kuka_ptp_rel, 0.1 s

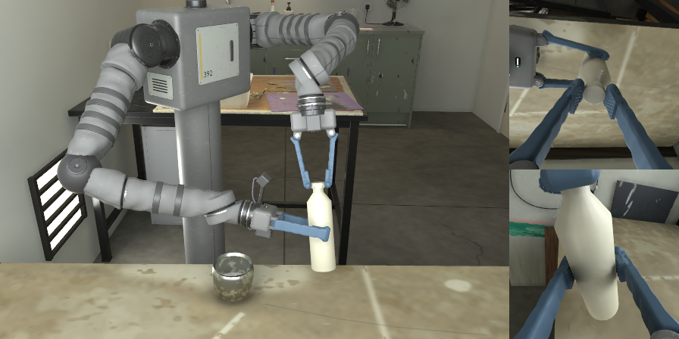R joints 15 50 -49 105 112 22 85, 599 -203 131, 90 41 -12, 42 -85 32, 49. L joints 96 -3 -102 77 -117 76 4, 564 -180 238, 27 -22 -94, 83 55 11, 28. Camera 1038 -1008 681, -57 72 -40, 78 62 0

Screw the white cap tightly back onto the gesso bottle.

R: PTP_REL {A1 -0.17, A2 0.11, A3 0.97, A4 -0.45, A5 -1.02, A6 -2.88, A7 2.09}
R: GRIP(43.2)
L: PTP_REL {A1 0.58, A2 -0.09, A3 -0.79, A4 0.02, A5 1.17, A6 -0.97, A7 -11.37}
L: GRIP(18.4)
